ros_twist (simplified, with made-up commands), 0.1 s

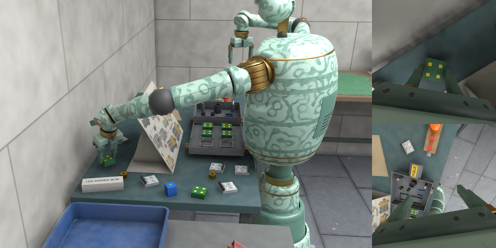R 420 -398 309, 1 0 -100, -50 -87 -1, 110. L 572 448 48, 25 -7 -97, -24 -97 0, 49. Base. Camera -505 1415 792, 53 -75 -39, -82 -58 0

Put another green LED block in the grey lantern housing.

right_twist: {linear: {x: 0.000, y: 0.000, z: 0.000}, angular: {x: 0.00, y: 0.00, z: 0.00}}
right_gripper: {position: 0.110}
left_twist: {linear: {x: -0.001, y: -0.003, z: 0.240}, angular: {x: 0.00, y: 0.00, z: 0.00}}
left_gripper: {position: 0.039}
cmd_vel: {linear: {x: 0.000, y: 0.000}, angular: {z: 0.00}}
